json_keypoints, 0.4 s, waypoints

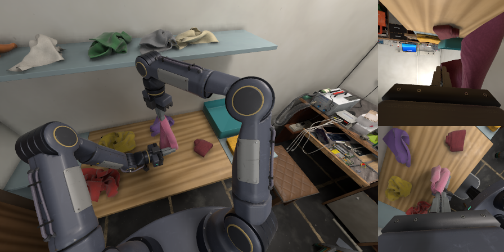R 497 -27 1164, 0 0 -100, -79 -62 0, 2. L 465 -53 949, 20 -96 -21, 98 20 1, 2. Base. Camera 50 -22 1572, 65 -19 -73, -28 -96 0
{"right": {"points": [497.3, -26.6, 1283.9, 505.7, -20.1, 1163.9, 488.3, -33.7, 1164.0]}, "left": {"points": [441.4, 61.7, 974.2, 476.0, -51.0, 949.0, 454.7, -55.4, 948.9]}, "base": [0.0, 0.0, 0.000]}

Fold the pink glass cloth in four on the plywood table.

{"right": {"points": [496.1, -37.5, 1287.2, 506.6, -29.6, 1167.5, 488.8, -40.5, 1167.0]}, "left": {"points": [449.9, 75.1, 982.6, 482.4, -37.2, 953.7, 462.8, -41.1, 953.6]}, "base": [0.1, -0.1, 0.000]}
